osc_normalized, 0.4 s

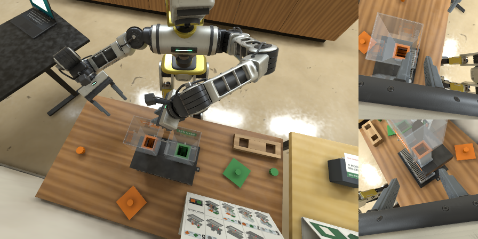R 402 -256 377, 41 58 -71, 81 -58 0, 78. L 467 -82 428, -11 -57 -82, -98 21 -1, 24. Base. Camera 683 8 933, -38 -2 -92, -5 100 -1

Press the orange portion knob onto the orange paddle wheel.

[0.195, -0.297, -0.335, -0.011, 0.035, -0.531, -0.36, 0.000, 0.000, 0.000, 0.000, 0.000, 0.000, 0.57, 0.000, 0.000, 0.000]
